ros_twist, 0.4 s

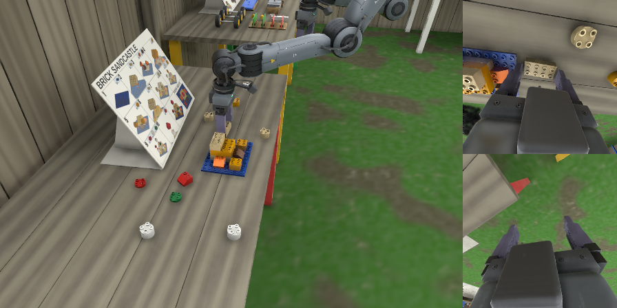R 390 38 140, 0 0 -100, 0 -100 0, 94. L 417 611 33, 0 0 -100, 30 -96 0, 70. Base. Camera -108 1413 660, 42 -67 -62, -85 -53 0

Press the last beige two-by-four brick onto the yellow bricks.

right_twist: {linear: {x: 0.000, y: 0.000, z: 0.000}, angular: {x: 0.00, y: 0.00, z: 0.00}}
right_gripper: {position: 0.094}
left_twist: {linear: {x: 0.000, y: -0.001, z: -0.025}, angular: {x: -0.01, y: 0.00, z: 0.00}}
left_gripper: {position: 0.026}
cmd_vel: {linear: {x: 0.000, y: 0.000}, angular: {z: 0.000}}
